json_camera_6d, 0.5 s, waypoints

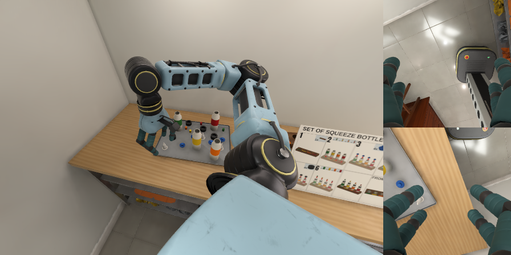R -106 49 429, -1 72 69, -58 56 -59, 56, tips 19 -36 131, 19 36 131, -19 36 131, -19 -36 131. L -526 346 160, 0 71 70, 58 -57 58, 112, tips 19 66 131, 19 -66 131, -19 -66 131, -19 66 131. Base. Head -54 44. Camera 624, 0 -72 -70
{"right": {"position": [-0.106, 0.049, 0.429], "rotation": [0.814, 0.406, -0.415, -0.581, 0.561, -0.590], "gripper": 0.056, "thumb": [0.019, -0.036, 0.131], "index": [0.019, 0.036, 0.131], "middle": [-0.019, 0.036, 0.131], "ring": [-0.019, -0.036, 0.131]}, "left": {"position": [-0.526, 0.346, 0.160], "rotation": [-0.814, -0.406, 0.416, 0.581, -0.570, 0.581], "gripper": 0.112, "thumb": [0.019, 0.066, 0.131], "index": [0.019, -0.066, 0.131], "middle": [-0.019, -0.066, 0.131], "ring": [-0.019, 0.066, 0.131]}, "base": [0.000, 0.000, 0.000], "head": [-0.950, 0.772]}

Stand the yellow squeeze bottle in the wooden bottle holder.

{"right": {"position": [0.006, -0.009, 0.599], "rotation": [0.813, 0.407, -0.416, -0.582, 0.568, -0.582], "gripper": 0.051, "thumb": [0.019, -0.034, 0.131], "index": [0.019, 0.034, 0.131], "middle": [-0.019, 0.034, 0.131], "ring": [-0.019, -0.034, 0.131]}, "left": {"position": [-0.526, 0.345, 0.160], "rotation": [-0.814, -0.406, 0.416, 0.581, -0.569, 0.582], "gripper": 0.112, "thumb": [0.019, 0.066, 0.131], "index": [0.019, -0.066, 0.131], "middle": [-0.019, -0.066, 0.131], "ring": [-0.019, 0.066, 0.131]}, "base": [0.000, 0.000, 0.000], "head": [-0.948, 0.772]}
